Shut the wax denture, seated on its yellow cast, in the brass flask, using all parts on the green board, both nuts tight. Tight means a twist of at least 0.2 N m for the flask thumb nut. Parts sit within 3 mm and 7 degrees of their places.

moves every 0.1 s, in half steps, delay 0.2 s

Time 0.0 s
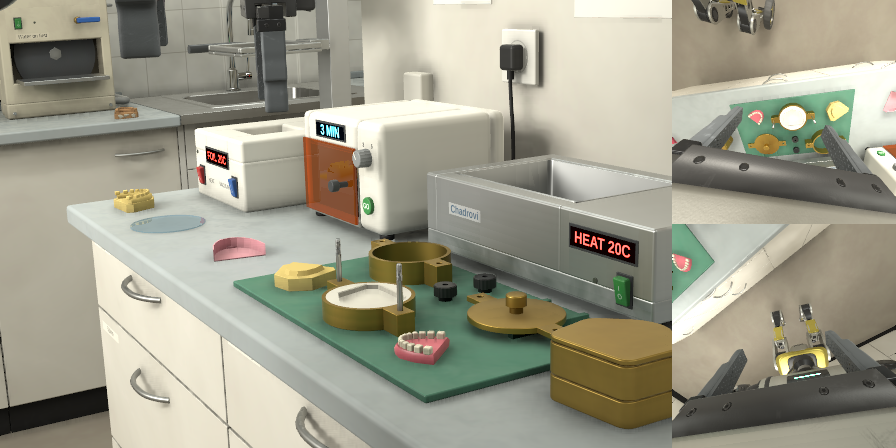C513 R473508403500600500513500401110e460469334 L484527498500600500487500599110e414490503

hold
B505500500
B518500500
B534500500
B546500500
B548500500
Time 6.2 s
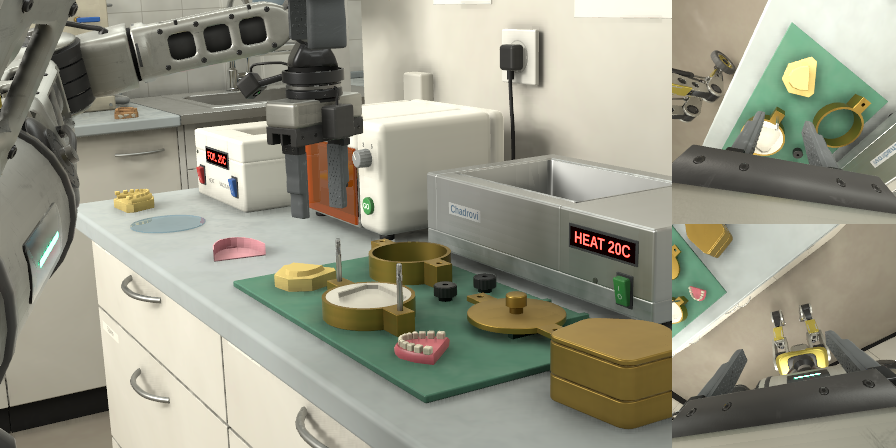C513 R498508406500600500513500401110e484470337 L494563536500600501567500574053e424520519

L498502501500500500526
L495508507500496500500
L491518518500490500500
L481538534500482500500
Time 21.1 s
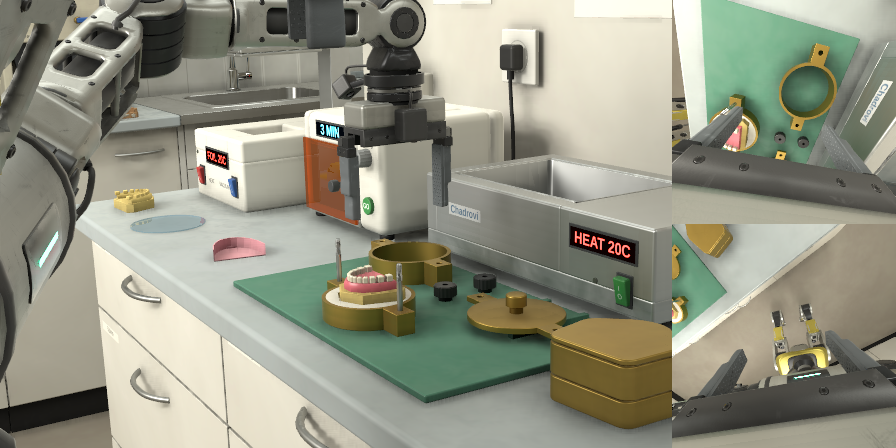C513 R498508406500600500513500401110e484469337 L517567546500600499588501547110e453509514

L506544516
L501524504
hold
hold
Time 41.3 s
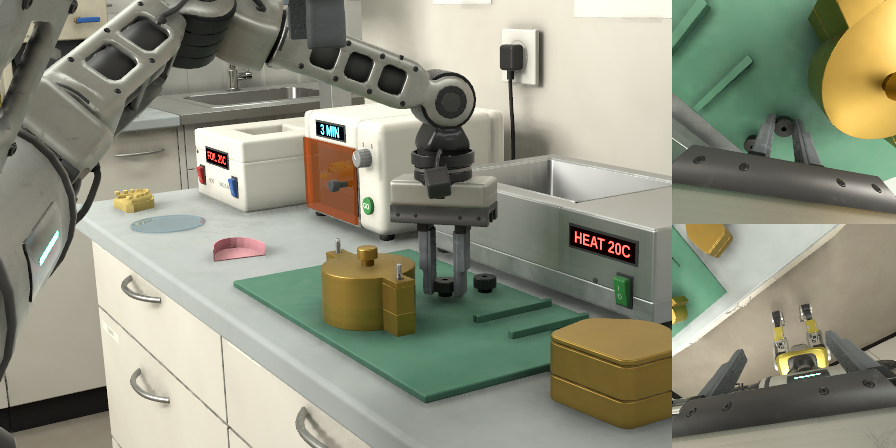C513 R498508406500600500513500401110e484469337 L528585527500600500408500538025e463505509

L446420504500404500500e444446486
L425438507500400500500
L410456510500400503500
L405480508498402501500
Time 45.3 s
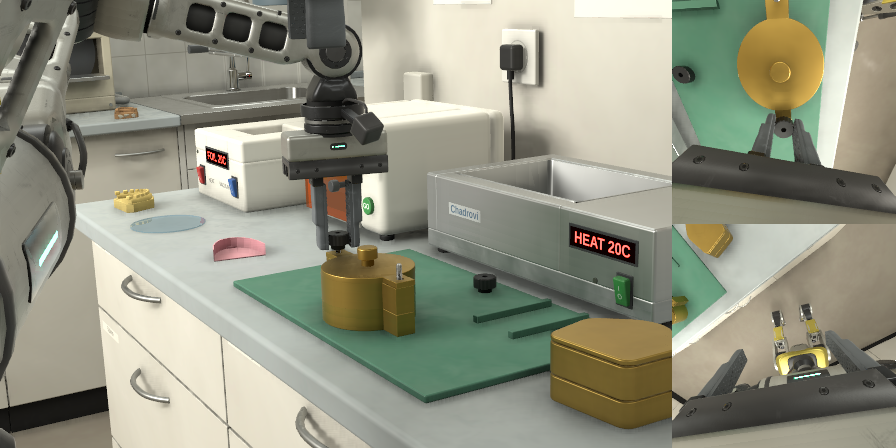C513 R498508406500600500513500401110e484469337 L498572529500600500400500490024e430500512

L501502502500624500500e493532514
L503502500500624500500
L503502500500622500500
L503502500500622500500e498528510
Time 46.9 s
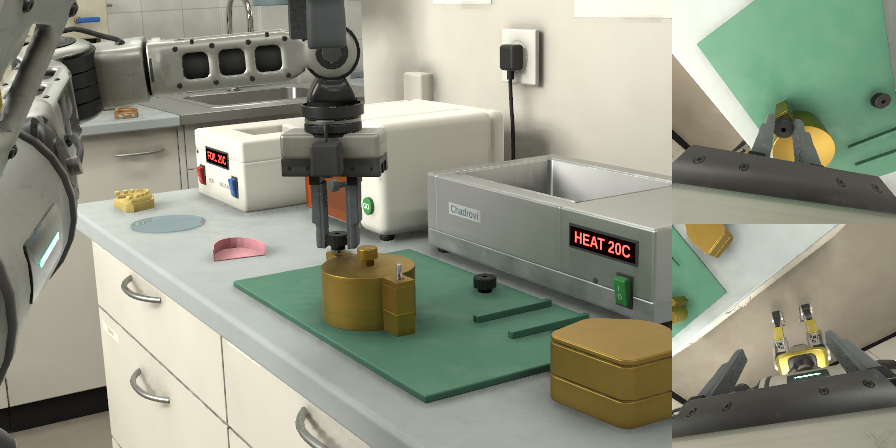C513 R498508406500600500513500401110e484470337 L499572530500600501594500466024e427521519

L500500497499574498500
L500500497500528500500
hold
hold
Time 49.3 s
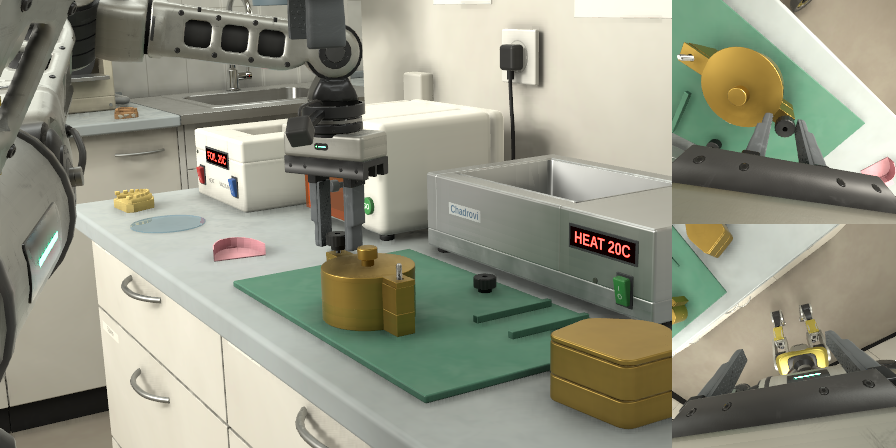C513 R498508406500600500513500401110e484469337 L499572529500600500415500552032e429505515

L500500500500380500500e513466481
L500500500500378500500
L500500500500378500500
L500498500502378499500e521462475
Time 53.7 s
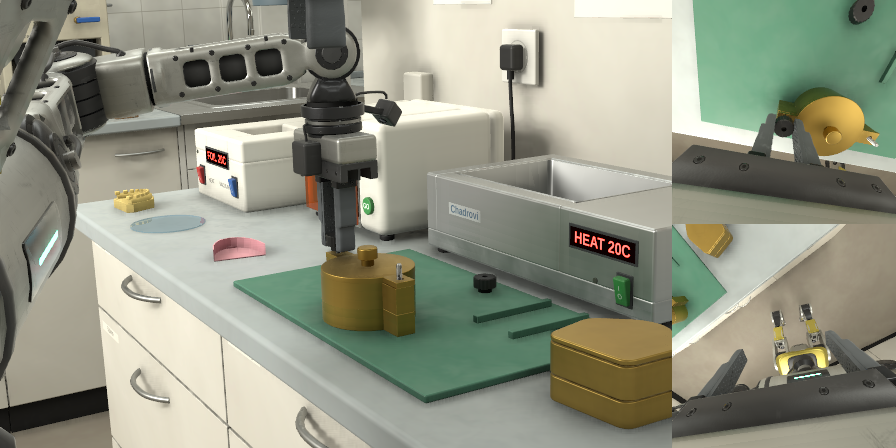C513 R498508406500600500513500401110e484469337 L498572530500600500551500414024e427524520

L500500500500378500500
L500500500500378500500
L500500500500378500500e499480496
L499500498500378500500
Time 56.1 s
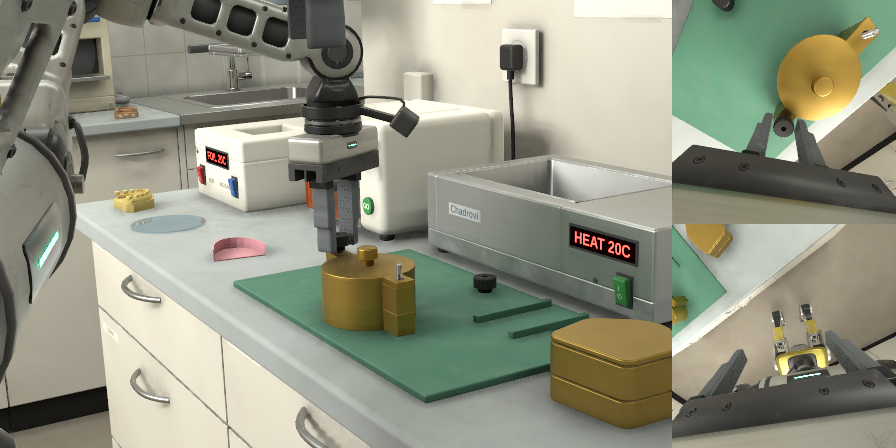C513 R498508406500600500513500401110e484469337 L498572529500600500452500412032e434493508

L500500500500474500500
hold
hold
L500500500500550500481
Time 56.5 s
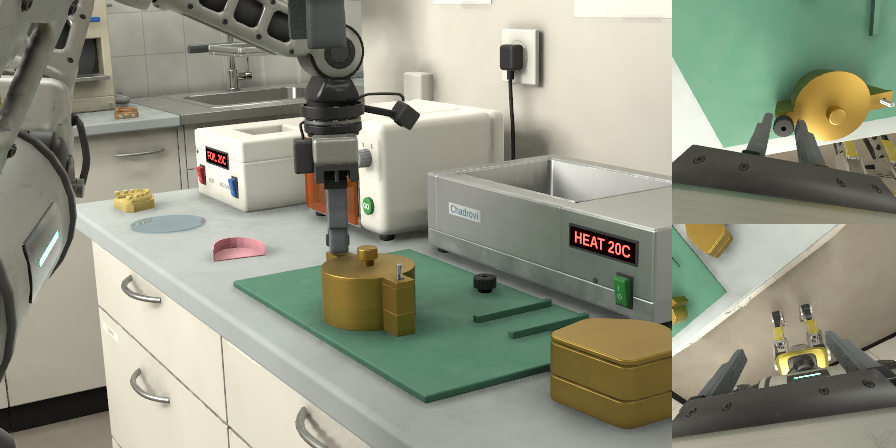C513 R498508406500600500513500401110e484469337 L498572529500600500505500400032e437488504

L500500500500600500500e479528522
L500500500500620500500
L500500500500622500500
L500500500500622500500e479538522
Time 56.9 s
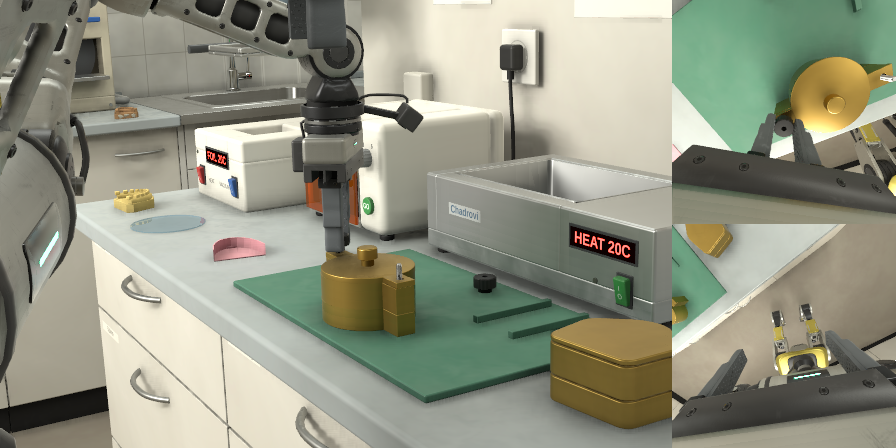C513 R498508406500600500513500401110e484469337 L498572529500600500470500405025e435491507

L500500500500622500500
L500500500500622500500
L500500500500622500500e490532516
L500500500500620500500
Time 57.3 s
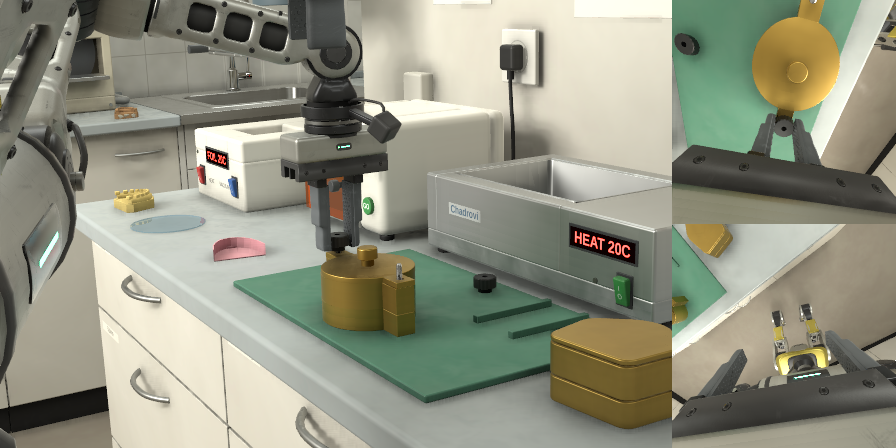C513 R498508406500600500513500401110e484470337 L498572529500600500407500464025e431499512

L500500500500620500500
L500500500500622500500e495530512
L500500500500622500500
L500500500500622500500
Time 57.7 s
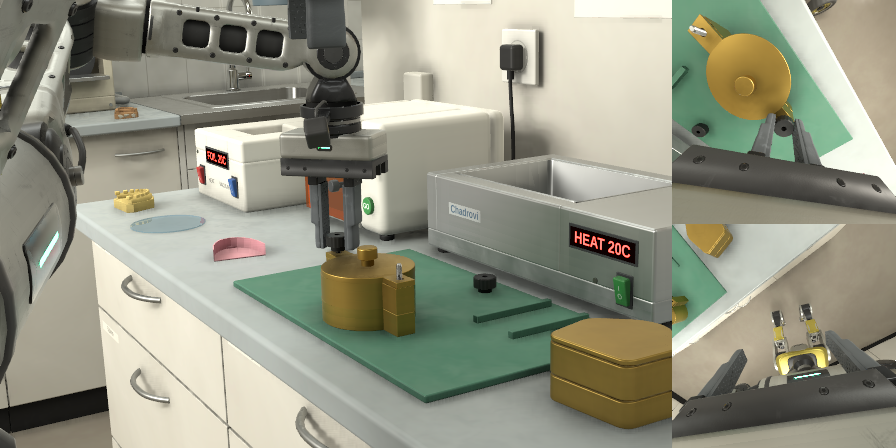C513 R498508406500600500513500401110e484469337 L498572529500600500420500560025e428508516

L500500500498622501500e499526508
L502500499500622500500
L502500499500622500500
L502500499500622500500e499520506
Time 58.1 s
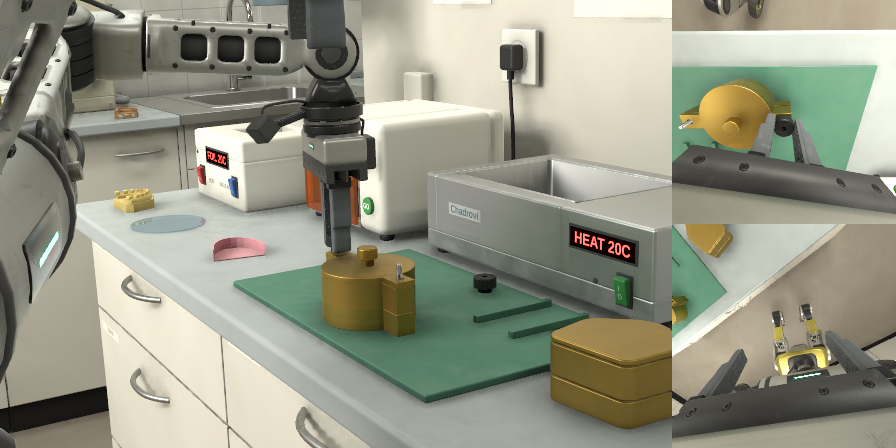C513 R498508406500600500513500401110e484470337 L498572529500600500486500599025e427513517

L502500499500622500500
L502500499500622500500
L502500499500620500500
L502500499500620500500e500514503
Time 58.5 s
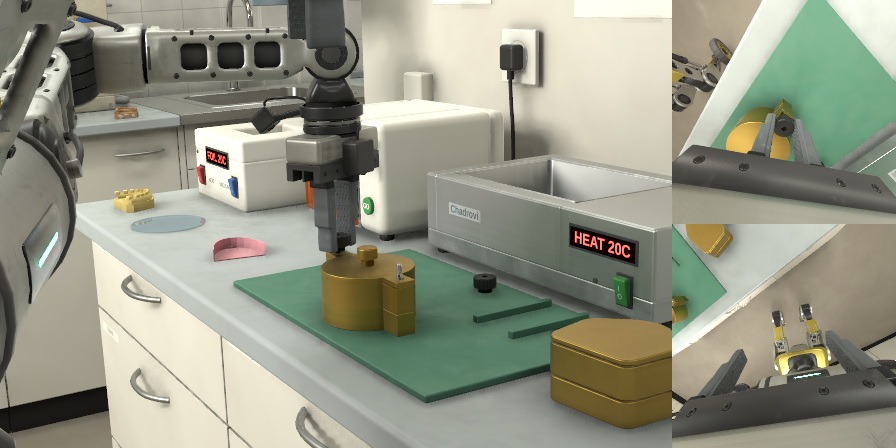C513 R498508406500600500513500401110e484470337 L498572529500600500569500573025e427517519

L502502499500622500500
L502502499500622500500
L502502499500622500500
L502502499500622500500e501510502
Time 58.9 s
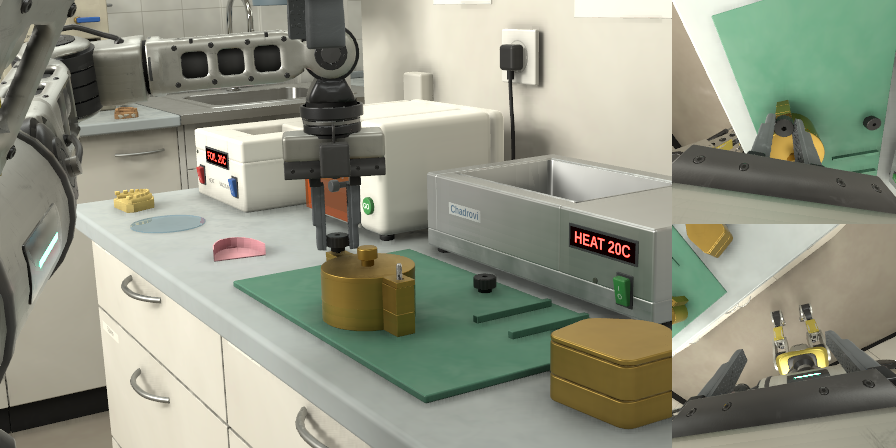C513 R498508406500600500513500401110e484470337 L498572530500600500600500492025e427521519

L500502500500614500500
L500502500500572500500
L500500500500528500500
hold
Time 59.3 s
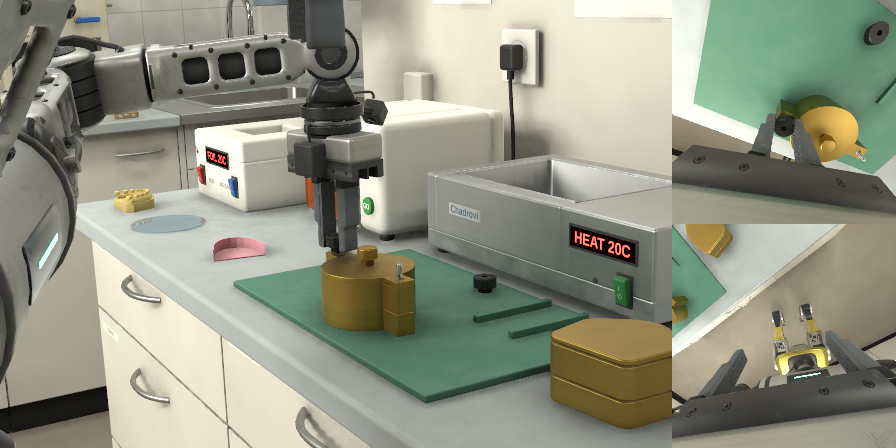C513 R498508406500600500513500401110e484470337 L498572529500600500558500419025e427524520

hold
L500500500500450500510
L500500500500400500507
L500500500500380500500e502488499
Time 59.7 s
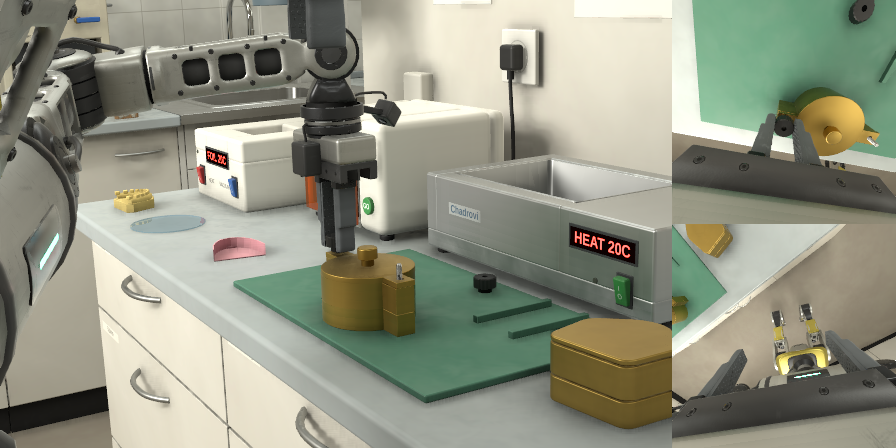C513 R498508406500600500513500401110e484470337 L498572529500600500551500414025e427524520

L500500500500378500500
L500500500500378500500e500482497
L500502500500378500500
L500500500500378500500
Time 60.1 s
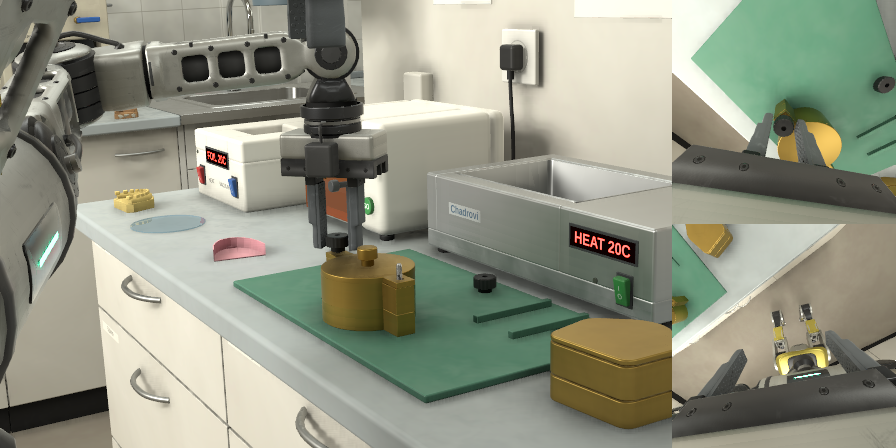C513 R498508406500600500513500401110e484469337 L498572529500600500596500473032e427522520

L500500500500378500500e502480496
L500500500500378500500
L500500500500378500500
L500500500500378500500e503480495
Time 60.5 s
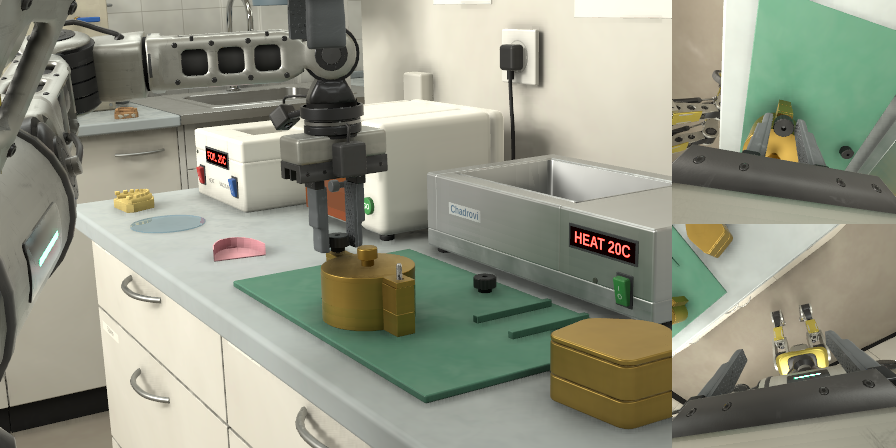C513 R498508406500600500513500401110e484469337 L498572530500600500581500558032e427519519

L500500500500378500500
L500500500500380500500e504472492
L500500500499380498500
L500498500500378500500
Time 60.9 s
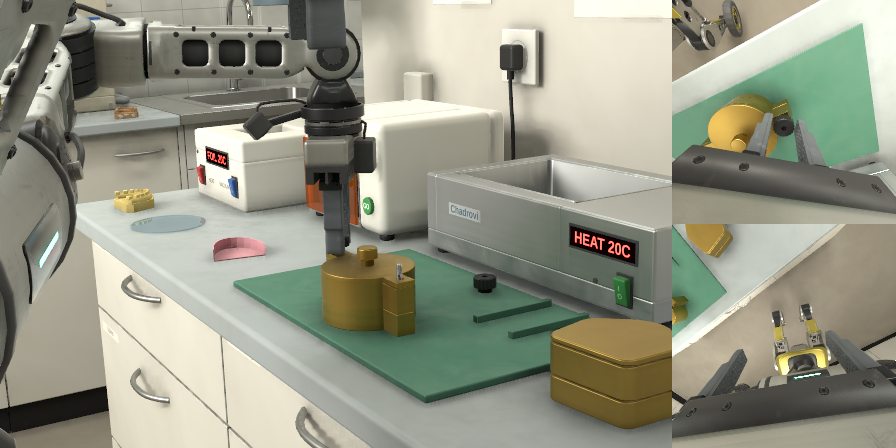C513 R498508406500600500513500401110e484470337 L498572529500600500505500600032e427514518

L500498500500378500500e504470489
L500500500500378500500
L500500500500378500500
L500500500500378500500e508466485
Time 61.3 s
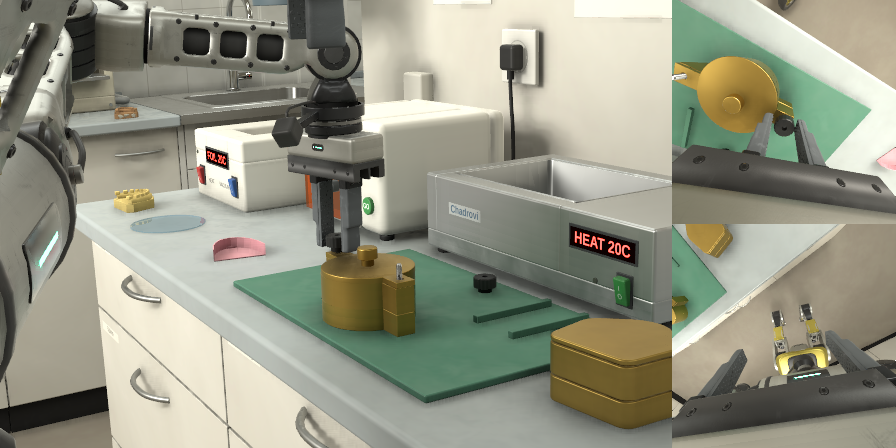C513 R498508406500600500513500401110e484470337 L498572529500600500425500566032e428508516

L500500500500380500500
L500500500500380500500
L500500500502378499500e513464481
L500500500502378499500
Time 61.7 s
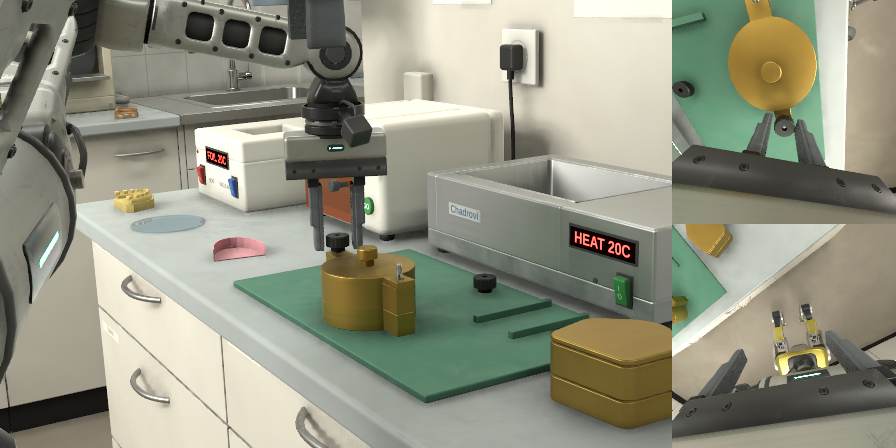C513 R498508406500600500513500401110e484470337 L498572529499600500401499483032e430501513

L500500500500378500500e519462476
L500500500499378498500
L500498500500388500500
L499498498500430500500
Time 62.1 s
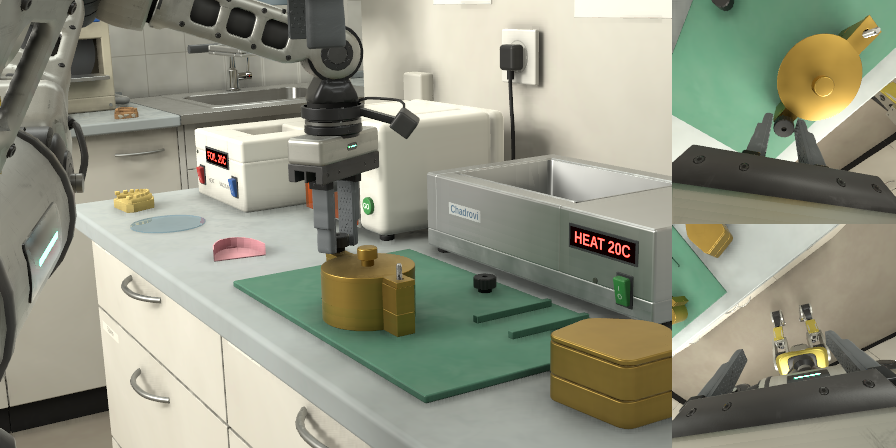C513 R498508406500600500513500401110e484469337 L498572529500600500452500412032e434494508

L500500500500474500500
hold
L500500500500500500500
L500500500
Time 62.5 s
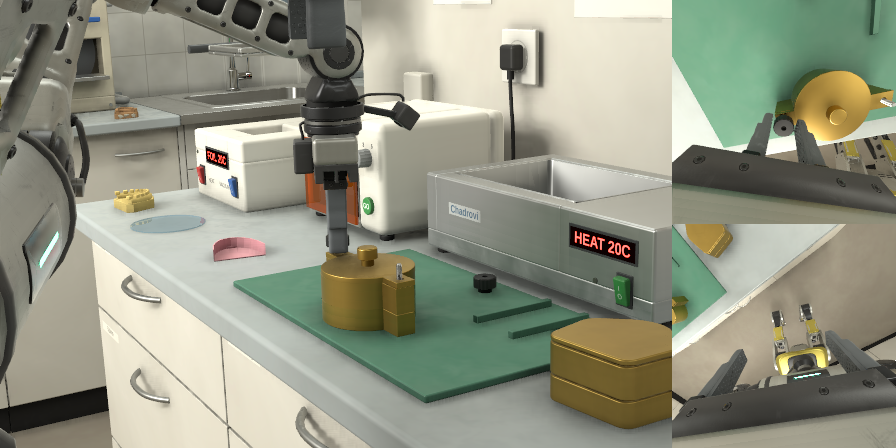C513 R498508406500600500513500401110e484470337 L498572529500600500504500400032e436489505

L500500500500508500481
L500500500500550500500e492512509
L500500500500596500500
L500500500500618500500
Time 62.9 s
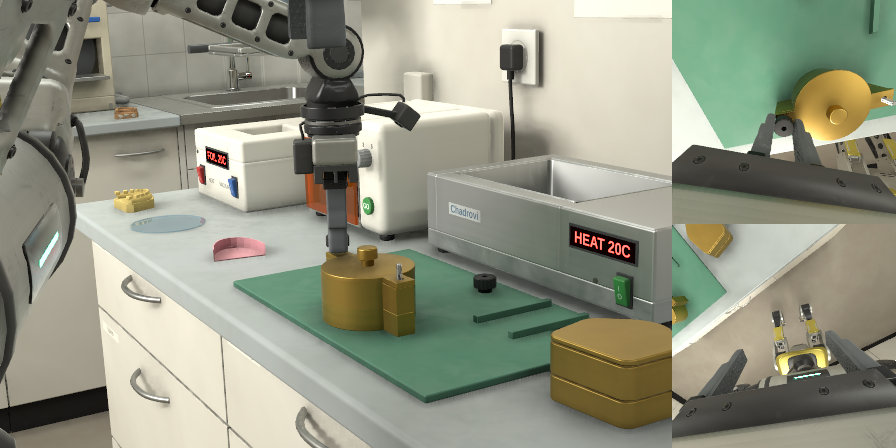C513 R498508406500600500513500401110e484470337 L498572529500600500490500401025e436490506

L500500500500620500500e479536522
L500500500500622500500
L500500500500622500500
L500500500500622500500e488532517
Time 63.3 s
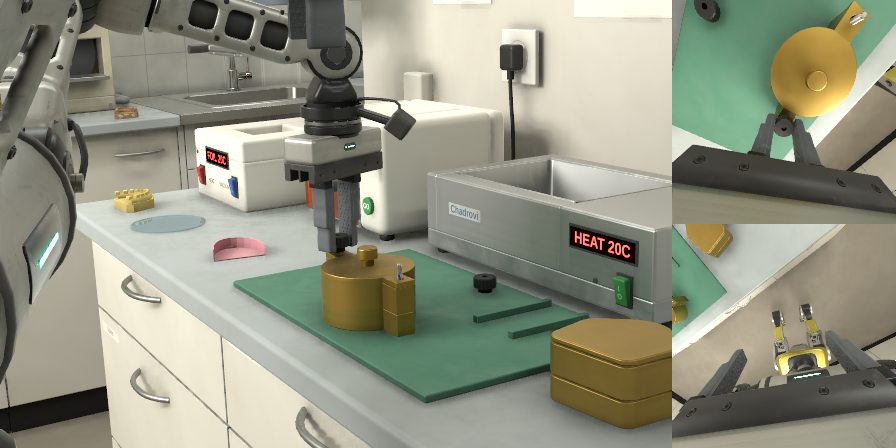C513 R498508406500600500513500401110e484470337 L498572529500600500424500435025e432496510

L500500500500622500500
L500500500500620500500
L500500500500620500500e495530512
L500500500500622500500
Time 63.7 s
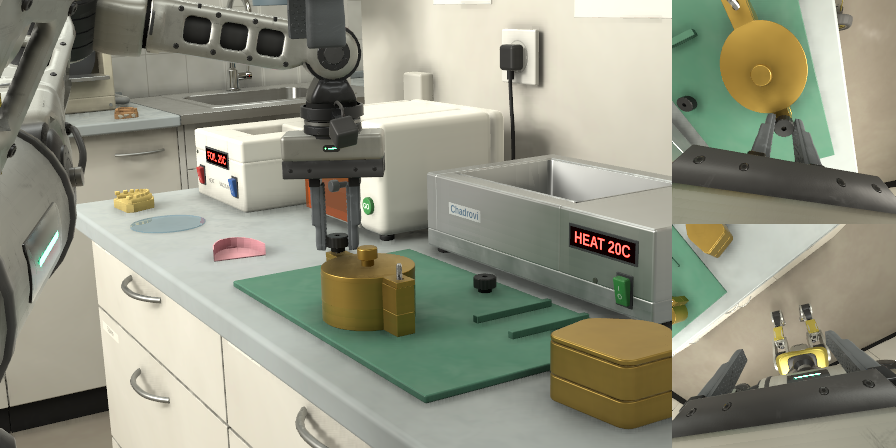C513 R498508406500600500513500401110e484469337 L498572529500600500402500520025e429504514

L500500500500622500500
L500500500500622500500e498528510
L500500500500622500500
L500500500500622500500
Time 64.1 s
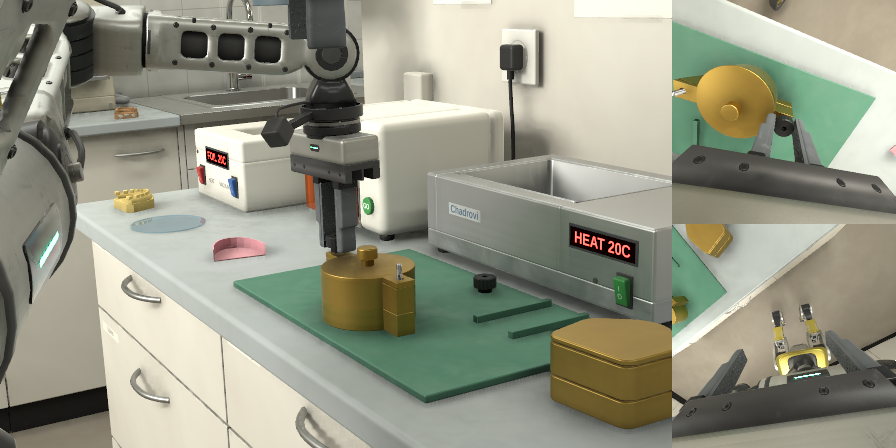C513 R498508406500600500513500401110e484470337 L498572529500600500454500589025e427511517

L502500499500622500500e502520506
L502500499500622500500
L500500500500622500500
L500500500500620500500
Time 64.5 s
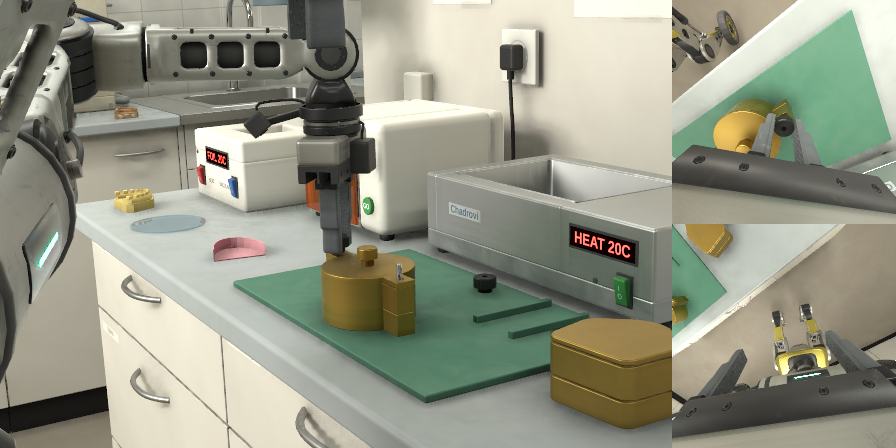C513 R498508406500600500513500401110e484470337 L498572529500600500541500591025e427516518

L500500500500620500500e503512503
L502500499500622500500
L502500499500622500500
L502500499500622500500
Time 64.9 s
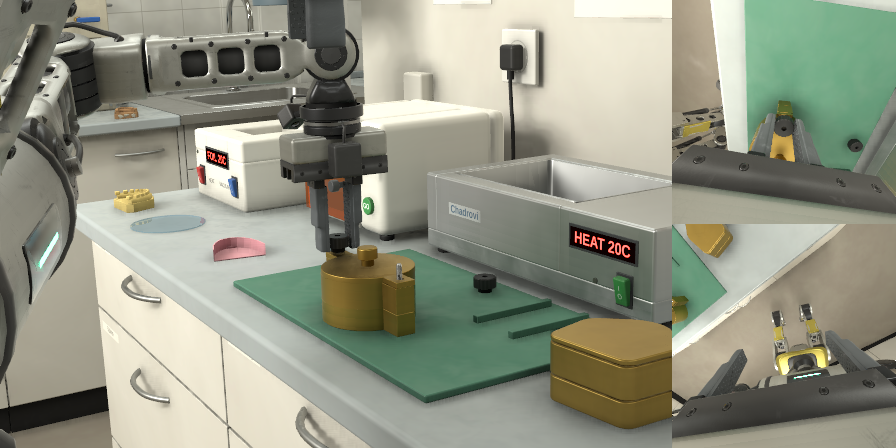C513 R498508406500600500513500401110e484470337 L498572529500600500597500526025e427520519

L500500500500622500500
L500502500500622500500e501508502
L500502500500614500500
L502500499500572500500
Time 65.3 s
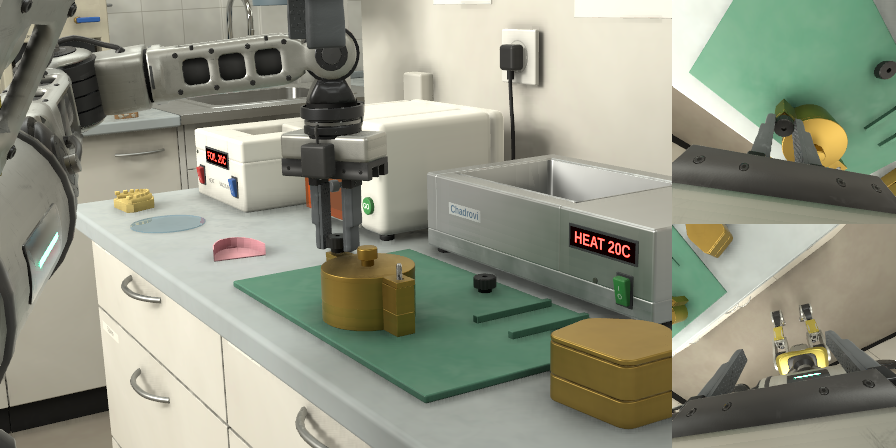C513 R498508406500600500513500401110e484470337 L498572529500600500580500440025e427524520

L502500499500526500500
hold
L500500500500500500500
hold
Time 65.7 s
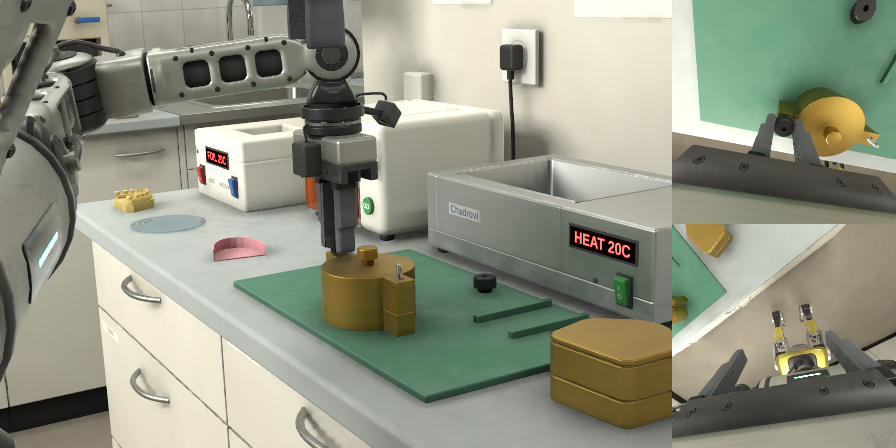C513 R498508406500600500513500401110e484470337 L498572529500600500548500412025e427525520

hold
L500500500500450500510
L500500500500400500507
L500500500500380500500e497484497
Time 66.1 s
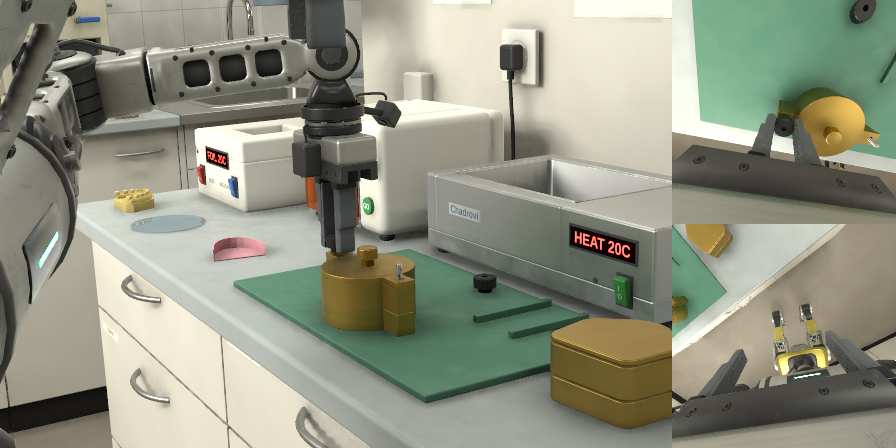C513 R498508406500600500513500401110e484470337 L498572529500600500551500414026e427525520

L500500500500380500500
L500500500500378500500
L500500500500378500500
L500500500500378500500e499478496
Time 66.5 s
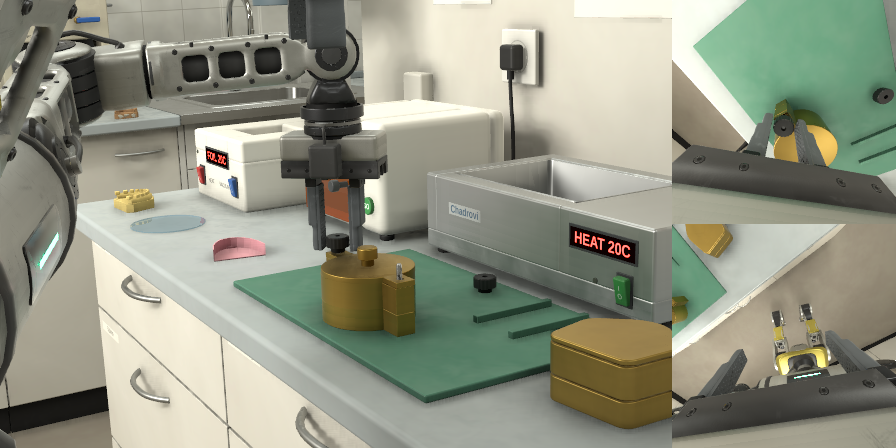C513 R498508406500600500513500401110e484470337 L498572529500600500600500495032e427522519

L500500500500378500500
L500500500501378502500
L500502500500378500500
L500500500500378500500e501478494
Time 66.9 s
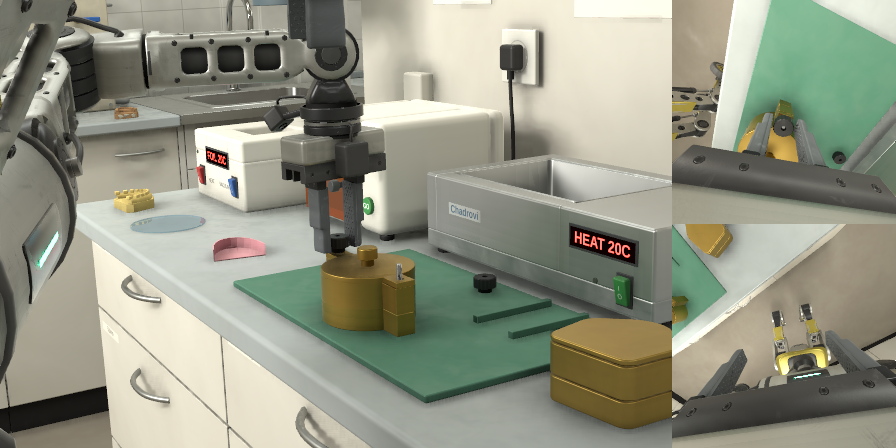C513 R498508406500600500513500401110e484470337 L498572529500600500566500575032e427518519

L500498500500380500500
L500500500500380500500
L500500500499378498500e501474492
L500500500499378498500
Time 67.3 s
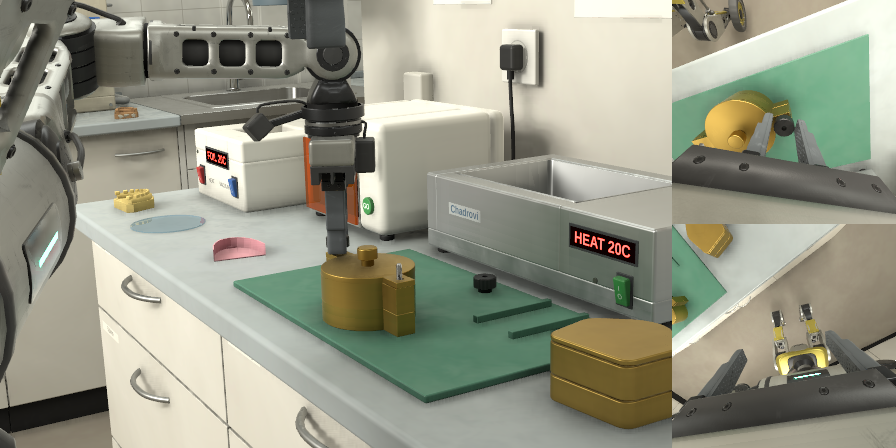C513 R498508406500600500513500401110e484470337 L498572529500600500494499600032e427514518

L500500500500378500500
L500500500500378500500
L500500500500378500500e507466486
L500500500500380500500
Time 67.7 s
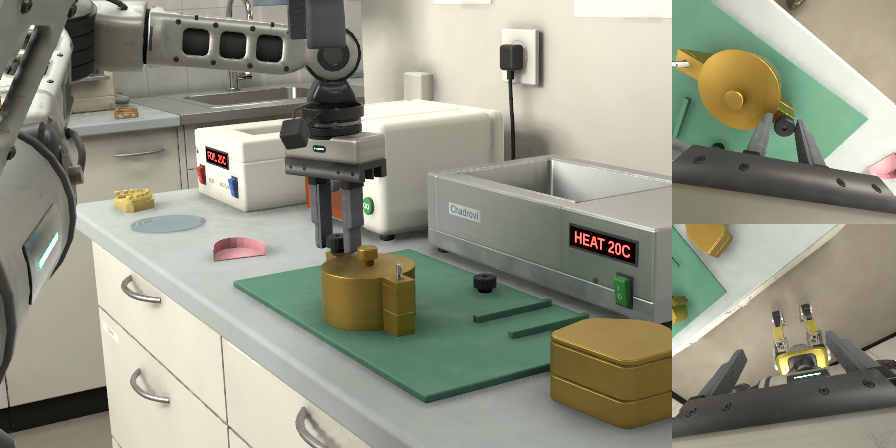C513 R498508406500600500513500401110e484470337 L498573529500600500418500557032e428509516

L500500500500380500500
L500500500500378500500e510466484
L500500500500378500500
L500498500500378500500
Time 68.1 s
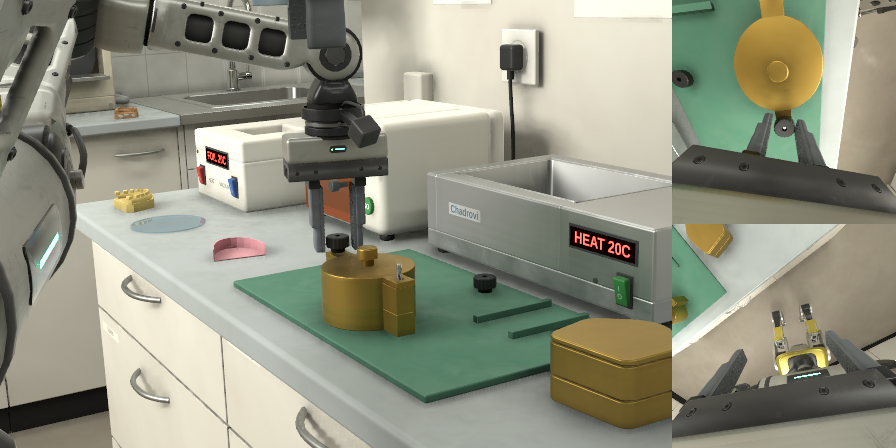C513 R498508406500600500513500401110e484470337 L498573529500600500408500461032e431501512

L500500500500378500500e516462479
L500500500502378499500
L500500500502388499500
L500500500500430500500
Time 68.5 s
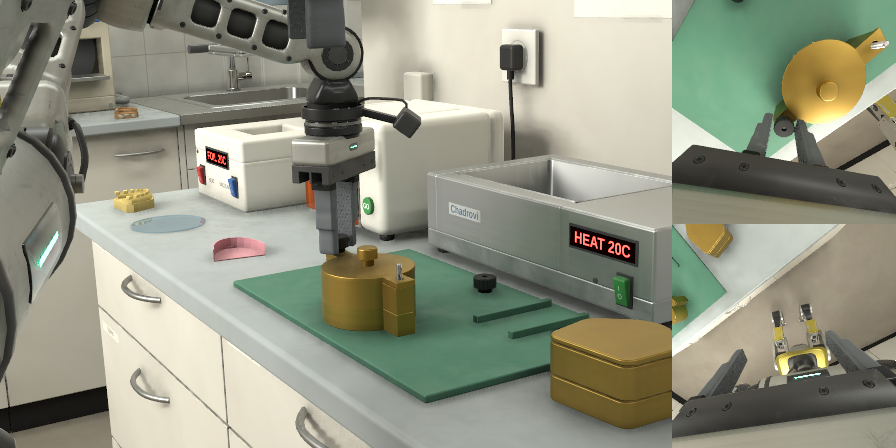C513 R498508406500600500513500401110e484469337 L498573529500600500463500407032e433495509

L500500500500474500500
hold
hold
L500498500500550500481e494512508
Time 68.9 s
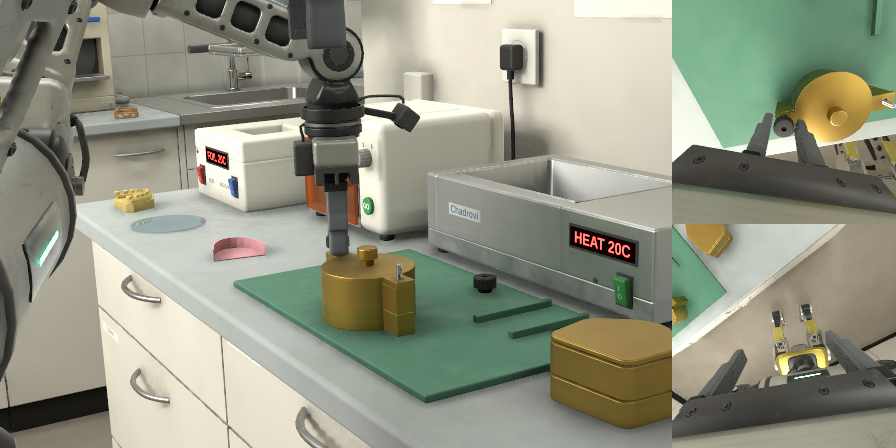C513 R498508406500600500513500401110e484469337 L498573529500600500505500400032e436490506

L500500500500600500500
L500500500500620500500
L500500500500622500500e482538523
L500500500500622500500
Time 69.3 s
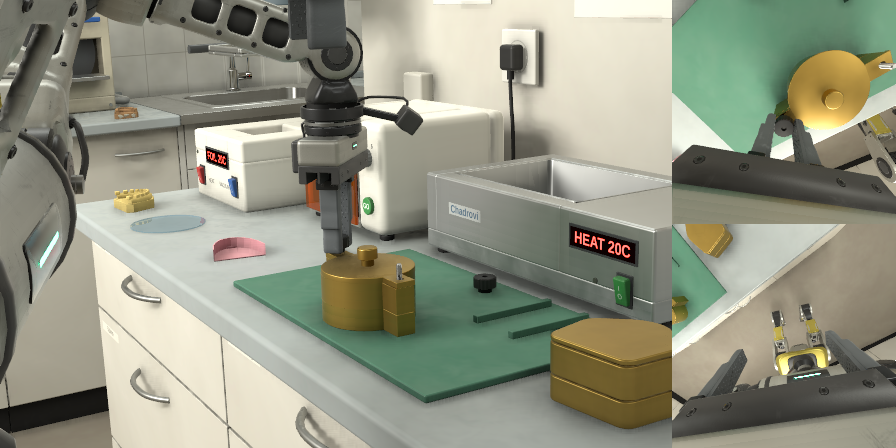C513 R498508406500600500513500401110e484470337 L498572529500600500459500409025e434493508

L500500500498622501500
L500500500498622501500e491534518
L500500500500620500500
L500500500500620500500
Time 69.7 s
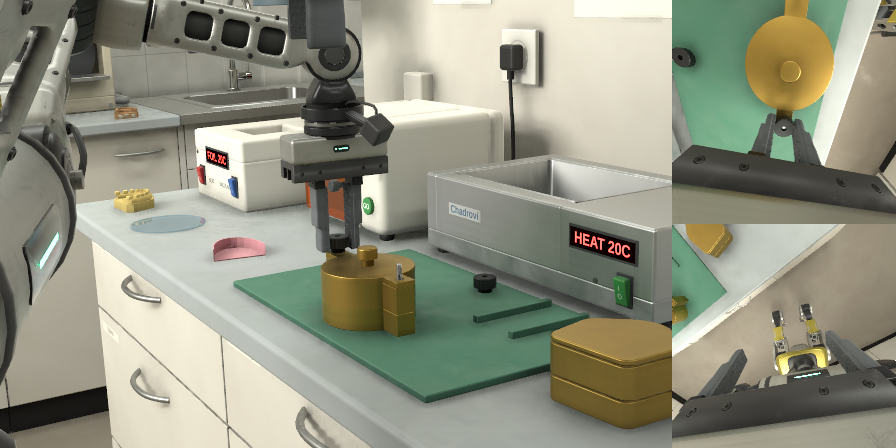C513 R498508406500600500513500401110e484470337 L498572529500600500403500475025e430501513

L500500500500622500500e495530512
L501500502500622500500
L501500502500622500500
L501500502500622500500e498522507
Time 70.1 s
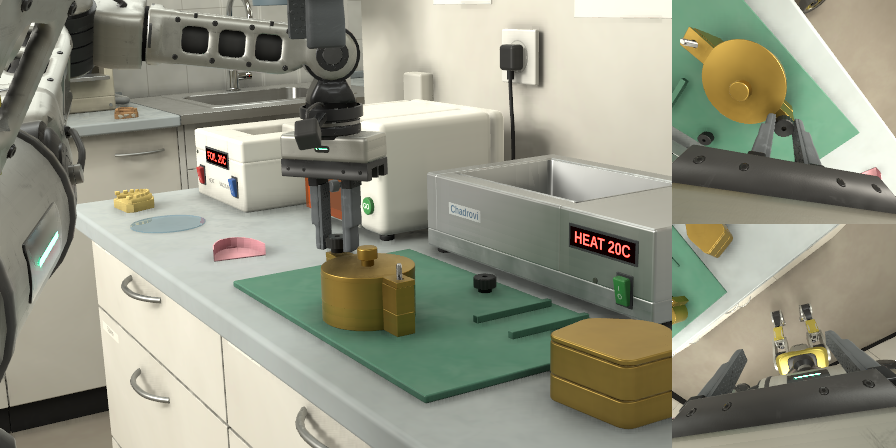C513 R498508406500600500513500401110e484469337 L498572529500600500420500560025e428508516

L500500500500622500500
L500500500500622500500
L502502499500622500500
L502502499500622500500e499522506
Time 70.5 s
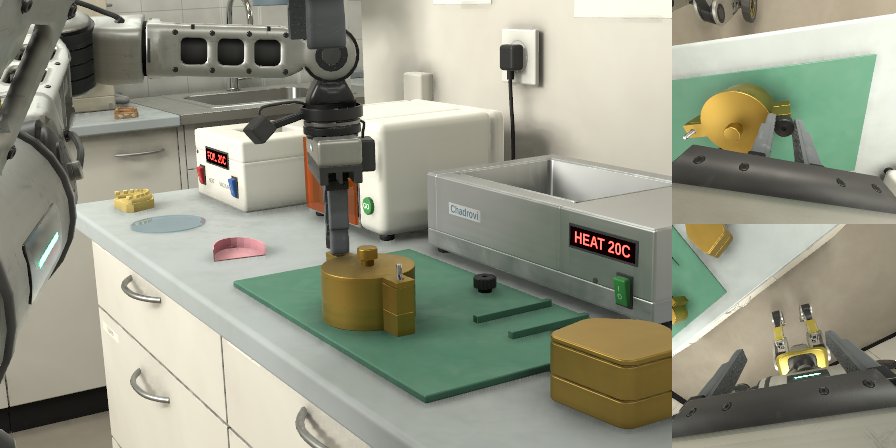C513 R498508406500600500513500401110e484470337 L498572529500600500497500600025e427514518

L502502499500620500500
L502502499500620500500
L502502499500622500500e500514503
L502502499500622500500
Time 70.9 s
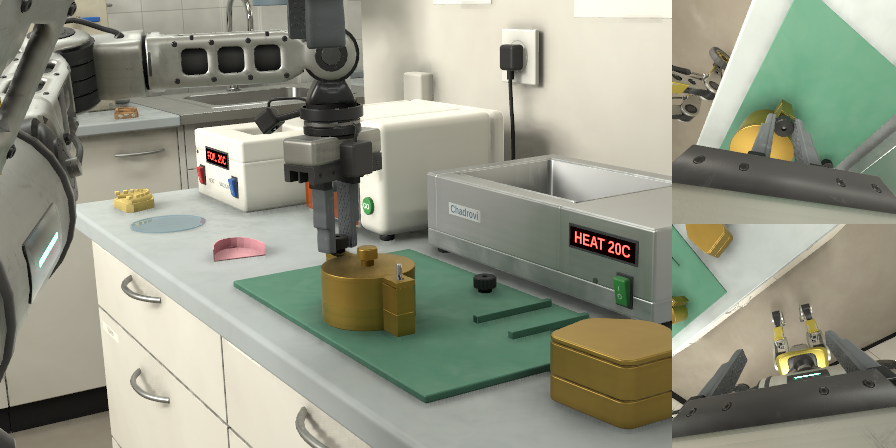C513 R498508406500600500513500401110e484470337 L498573529500600500576500565025e427519519

L502502499500622500500
L502502499500622500500
L502502499500622500500
L502502499500622500500
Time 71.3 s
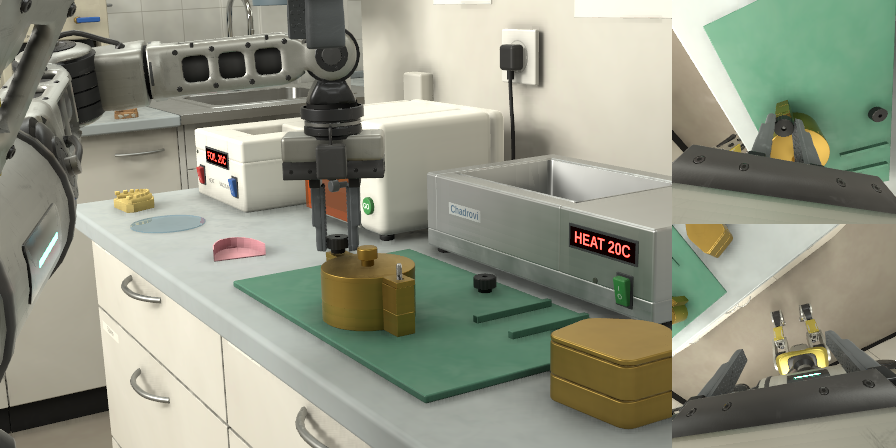C513 R498508406500600500513500401110e484470337 L498573530500600500598500481025e427522520

L500502500500614500500e500500500
L500502500500572500500
L500502500500528500500
hold
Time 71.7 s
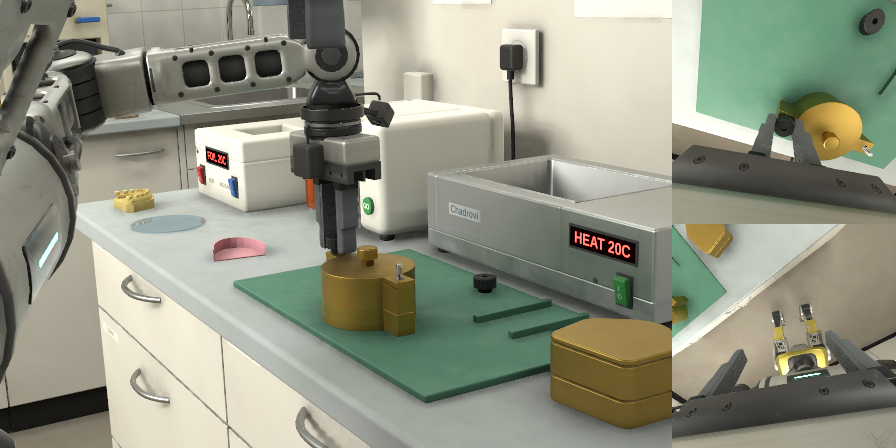C513 R498508406500600500513500401110e484470337 L498573529500600500552500415025e427525520

hold
L500502500500448500510
L500502500500400500508
L500500500500380500500
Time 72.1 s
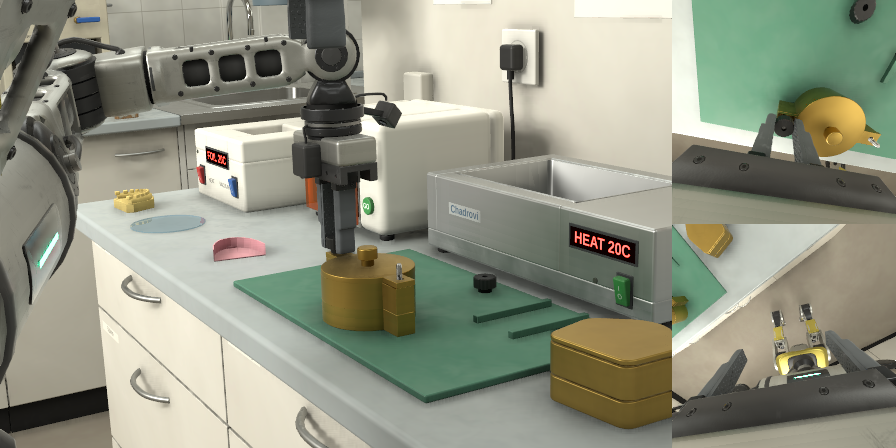C513 R498508406500600500513500401110e484470337 L498573529500600500551500414025e427524520

L502498499500378500500
L502500499500378500500e500484497
L500500500500378500500
L498500501500378500500
